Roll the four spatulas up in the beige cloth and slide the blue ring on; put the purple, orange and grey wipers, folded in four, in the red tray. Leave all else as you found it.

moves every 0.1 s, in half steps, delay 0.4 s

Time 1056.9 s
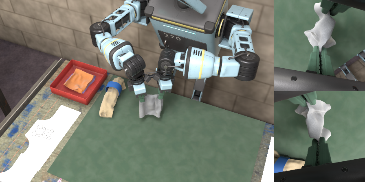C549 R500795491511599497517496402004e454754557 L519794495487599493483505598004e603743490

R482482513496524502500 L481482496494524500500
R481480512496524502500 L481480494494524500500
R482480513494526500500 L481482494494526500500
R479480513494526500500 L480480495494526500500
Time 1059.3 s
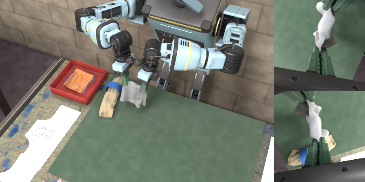C549 R482780503503598480457483411004e435745574 L501780494482598490543517589004e588738496

B500468500
B500466500
B500464501
B500464501
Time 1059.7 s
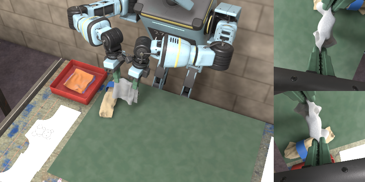C549 R472780508503598480457483411004e426745578 L490780499482598490543517589004e579738500

B500463500
B500462500
B500463500
B500464500
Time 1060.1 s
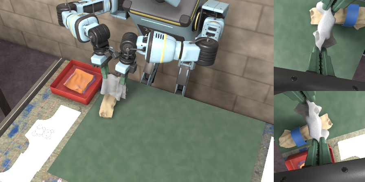C549 R458780514503598480457483411004e412745585 L477780505482598490543517589004e565738507

B500466500
B500467500
B500469500
B500471500
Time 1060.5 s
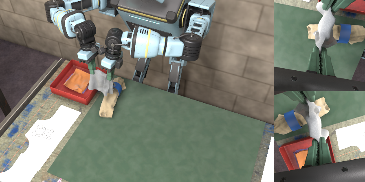C549 R444781521503598480457483411004e397745592 L463780512482598490543517589004e550738514

B500475500
B500478500
R501500499500502500500 B500481501
R501500499 B500485501
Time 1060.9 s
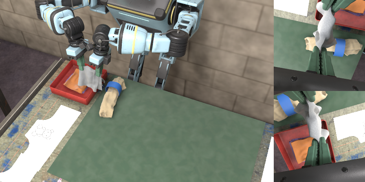C549 R430780528503598480457483411004e384745599 L449780519482598490543517589004e537738521

B500489500
B500493499
B500497500
hold
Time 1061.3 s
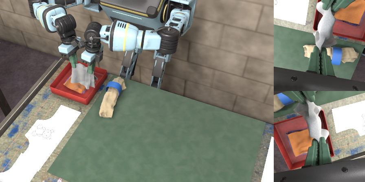C549 R421781532503598479457483411004e375745603 L440780523482598490542517589004e528738525

hold
hold
hold
R479508505490500505500 L479508505490500505500
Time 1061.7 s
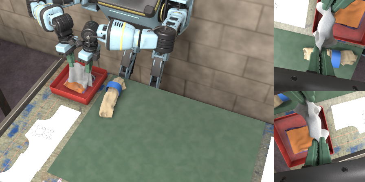C549 R419781533503598479457483411004e372745605 L438780524482598490543517589004e525738527

R459518511480500509500 L461516510480500509500
R450520516476502511500 L451520514476502511500
R451518514476502511500 L451520514478502512500
R455518513479500511500 L455518513478502512500
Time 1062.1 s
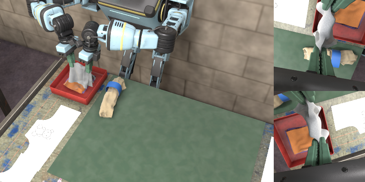C549 R419781533503598478457482412004e372745604 L438780524481598489542518589004e525738527

R455520513478500512500 L457518511476500511500e467494515
R452520513476500511500 L454518511476500511500e465494517
R455516513479500511500 L457516511479502511500e467498515
R473510508488500507500 L473510508488502507500
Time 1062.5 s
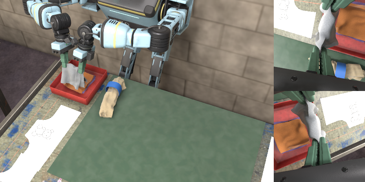C549 R408785536495592462459463417004e363749614 L427784527473593473541536584004e519738529

hold
hold
hold
hold
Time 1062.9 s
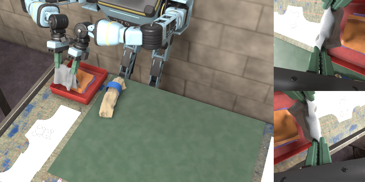C549 R399789539488585448463448423004e357753626 L417788530466585459538552577004e512737532

hold
hold
hold
hold
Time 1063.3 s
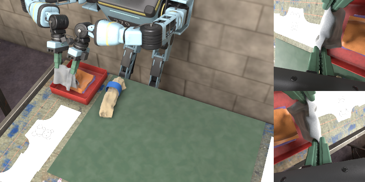C549 R399789539488584447463447424004e356754627 L417788530466584459538553576004e511737532

hold
hold
R497510497496500502500 L498510496496500502500
R497520494492500503500 L498520493492500503500
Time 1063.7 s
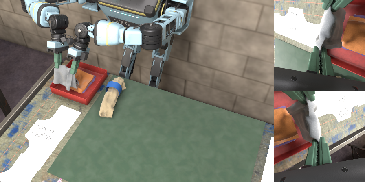C549 R399789539488584447463447424004e356753627 L417788530466584459538553576004e511737532

R496526493490502505500 L496526493490500505500
R496524493489502506500 L496524493490500505500
R496524493489500506500 L497524494490500505500
R497522494490500505500 L498522496490500505500
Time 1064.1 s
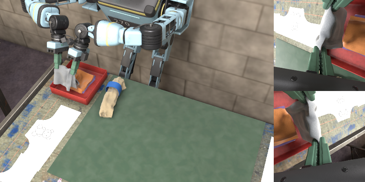C549 R398791538487583446464445425004e356754627 L417790529465583457537555575004e511738532

R499520499e496504507 L500520497
R502518504 L501518501
R502516504 L502516504
R503516506 L503516506
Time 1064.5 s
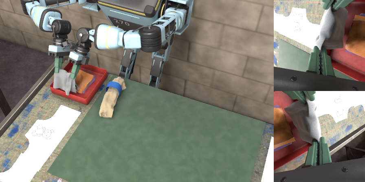C549 R397796537484578440466438429004e355758628 L416795528462579451535561571003e510740531

R505512510 L505512510
R506508514500500500500 L507508512
R508506515 L509506517
R508506515501500499500 L509508517501500499500
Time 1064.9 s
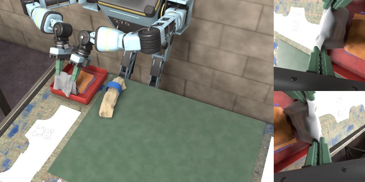C549 R398800537483577439466437430004e355759629 L417799528462578450535562570003e510742531

R508506515 L508508515
R509506517503500500500 L508506515e497494503
R506506517503500500500 L509506517503500500500
R506506517 L509506517
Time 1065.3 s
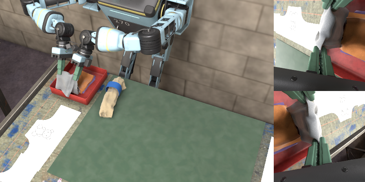C549 R399802540484577439466437430004e355760630 L418801531462578450535562570003e510743531

R509508517501500499500 L508506515501500499500
R508506515 L506504514
L505504510
hold
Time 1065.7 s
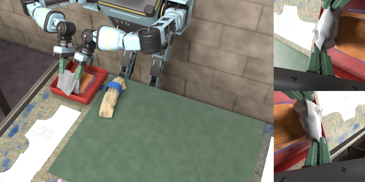C549 R401803544484578440465439429004e354761631 L420802535462579451535561571003e510743531

R500500500
hold
hold
hold
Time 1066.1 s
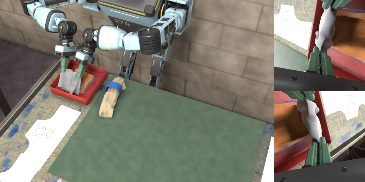C549 R402804547485579440465439429004e354761632 L421803537463579452535560571003e510743531

hold
hold
hold
hold
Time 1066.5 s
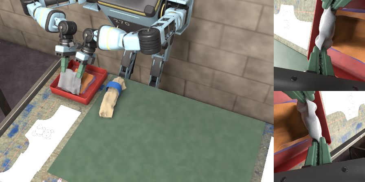C549 R402804547485579441465439429004e354761632 L421804537463579452535560571003e510743531

hold
R503504506503500500500 L503504506503498500500
R506508514504500498500 L507508512506498497500
R509510517506500497500 L509510517506500497500
R509510517506500497500 L508510518504502498500
R508510515506500497500 L508510515504500498500
R506510517506500497500 L508508515506500497500
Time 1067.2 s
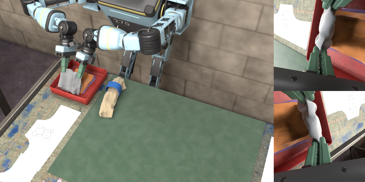C549 R403805547485580442465440428004e354761632 L422804538463580453535559573003e510743531

R508510518504500498500 L509510517506500497500
R508512515504502498500 L509510517506500497500
R508514515508502497500 L508512515506500497500
R508516515510500495500 L508516515507500496500
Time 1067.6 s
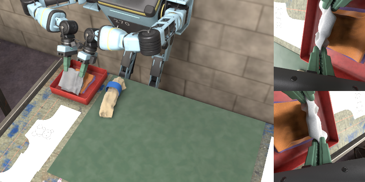C549 R404807551487582445464444425004e354762633 L423806542465582456536556575003e510745531

R508516515510500495500 L508518515510500495500
R508516515510500495500 L508516515510500495500e497506500
R508518515510500495500e500498500 L508516515510500495500e497504497
R508516515510500495500 L508516515510500495500
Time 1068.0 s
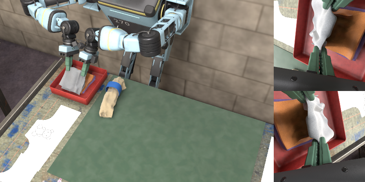C549 R406809554488585448462448423004e354763633 L425808545466585459538552577003e510746530

R505512513507500496500 L506514511510500495500
R505514510507500496500 L505514510507500496500
R503512508508500497500 L503510508507500496500
R504510507507500498500 L503510508507500496500
